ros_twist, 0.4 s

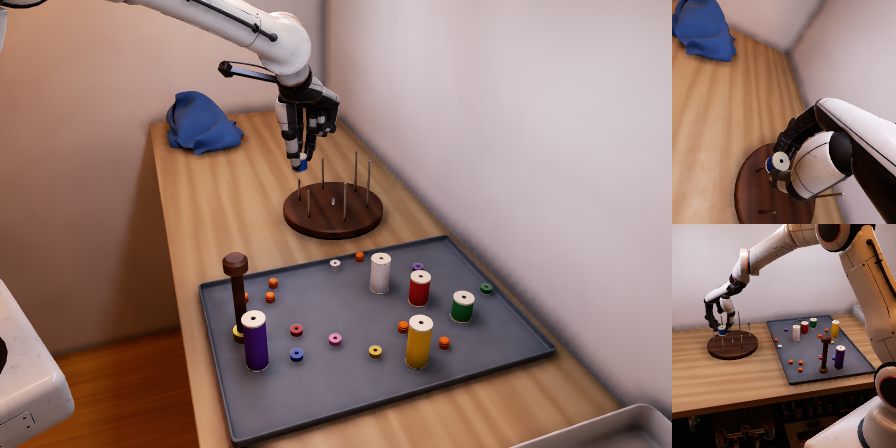R 759 121 135, -1 -1 -100, 84 54 -1, 25, tips 21 42 177, 34 89 179, 9 89 178, -14 61 79, -31 60 72. Base. Camera 112 -676 603, 58 62 -53, 73 -68 1

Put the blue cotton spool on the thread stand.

twist: {linear: {x: 0.000, y: 0.008, z: -0.035}, angular: {x: 0.01, y: 0.00, z: 0.00}}
gripper: {position: 0.011}
thumb: {thumb_x: 0.000, thumb_y: 0.000, thumb_z: 0.000}
index: {index_x: 0.000, index_y: 0.000, index_z: 0.000}
middle: {middle_x: 0.000, middle_y: 0.000, middle_z: 0.000}
ring: {ring_x: 0.000, ring_y: 0.000, ring_z: 0.000}
little: {little_x: 0.000, little_y: 0.000, little_z: 0.000}
cmd_vel: {linear: {x: 0.000, y: 0.000}, angular: {z: 0.000}}
